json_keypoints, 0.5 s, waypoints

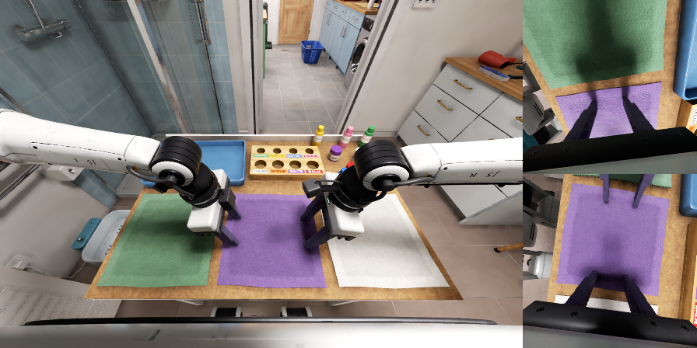R 329 -122 26, 1 22 -98, 100 -3 0, 60. L 334 70 27, 0 -22 -98, 100 -3 0, 60. Base. Head 0 50. Camera 147 0 472, 64 0 -76, 0 -100 0
{"right": {"points": [327.5, -148.4, 142.8, 288.3, -120.7, 25.7, 368.7, -123.2, 25.8]}, "left": {"points": [334.6, 96.6, 144.1, 374.3, 68.9, 27.2, 294.4, 71.1, 26.9]}, "base": [0.0, 0.0, 0.000], "head": [-0.002, 0.871]}

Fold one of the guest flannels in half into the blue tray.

{"right": {"points": [327.6, -148.2, 136.8, 288.3, -120.6, 19.7, 368.7, -123.1, 19.8]}, "left": {"points": [334.5, 96.7, 141.5, 374.2, 69.0, 24.7, 294.3, 71.2, 24.3]}, "base": [-0.2, 0.0, 0.000]}
